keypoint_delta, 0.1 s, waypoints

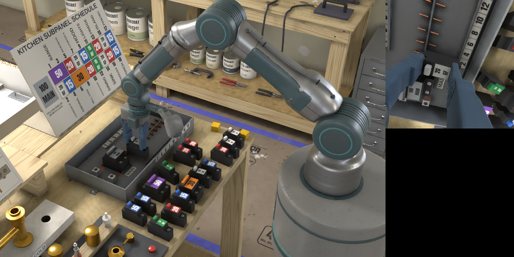R -172 1120 1337, 0 100 1, 87 0 -49, 45. Base. Camera 2065, 0 62 79, 100 0 0

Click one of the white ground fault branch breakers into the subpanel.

R499504500508500496492500505 B500501500
